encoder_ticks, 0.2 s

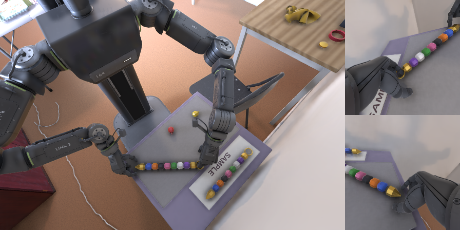R joints 84 54 -122 135 11 -73 147, 433 -150 17, 25 41 -88, 86 -52 0, 26, tips 12 13 105, 13 66 105, 5 36 61, -8 34 53, -19 33 47. L joints 58 35 -66 86 77 -57 2, 555 77 17, -21 -14 -97, -72 69 6, 27, tips 13 -12 105, 13 -66 105, 5 -37 62, -9 -34 55, -18 -33 50. Torso joints 651. Base. Camera 660 -50 711, -42 19 -89, 57 82 -9
3000,2663,659,3588,2173,1218,3715,26,12,13,105,13,66,105,5,36,61,-8,34,53,-19,33,47,2708,2445,1293,3021,2921,1394,2073,27,13,-12,105,13,-66,105,5,-37,62,-9,-34,55,-18,-33,50,651,0,0,2048

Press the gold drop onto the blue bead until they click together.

3001,2662,660,3589,2176,1216,3714,25,12,14,105,13,64,105,5,36,61,-8,34,56,-18,33,50,2708,2445,1293,3021,2921,1394,2073,27,13,-12,105,13,-66,106,5,-37,62,-9,-35,55,-18,-33,50,651,0,0,2048
